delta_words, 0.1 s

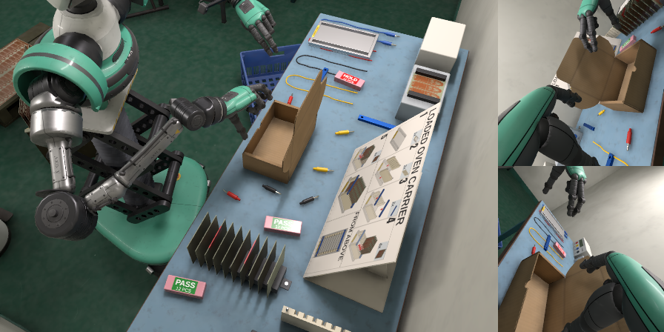R -6 784 700, 53 84 8, 49 -39 78, 96, tips 15 -12 123, 24 104 125, 6 106 125, -10 40 66, -21 39 60. L 26 781 970, 50 84 -22, -28 39 87, 96, tips 15 12 123, 23 -106 124, 6 -106 125, -10 -40 66, -21 -39 60. Base. Camera 961, -2 82 57, 100 3 0

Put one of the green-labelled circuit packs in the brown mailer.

R left 11 up 21 near 21 tipnear 1 ccw 1 tipleft 1 close 17t500512501i500486501m500487500r500500500l500500500 L right 0t500500500i500500500r500500500l500501500
